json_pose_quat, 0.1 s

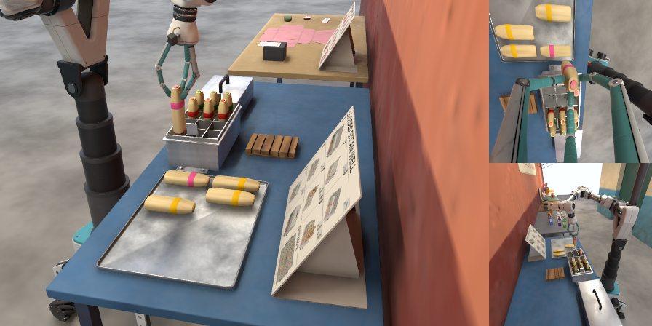R 407 -61 261, -16 -5 -99, -95 26 14, 25, tips 0 -18 199, 17 11 199, -17 10 199. Base. Camera 1107 -1009 689, -41 77 -49, 89 46 -1
{"arm": {"position": [0.407, -0.061, 0.261], "rotation": [0.080, 0.606, -0.791, -0.028], "gripper": 0.025, "thumb": [0.000, -0.018, 0.199], "index": [0.017, 0.011, 0.199], "middle": [-0.017, 0.010, 0.199]}, "base": [0.000, 0.000, 0.000]}

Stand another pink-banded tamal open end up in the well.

{"arm": {"position": [0.399, 0.003, 0.269], "rotation": [0.079, 0.607, -0.790, -0.029], "gripper": 0.011, "thumb": [0.000, -0.004, 0.195], "index": [-0.001, -0.001, 0.192], "middle": [0.000, 0.000, 0.193]}}
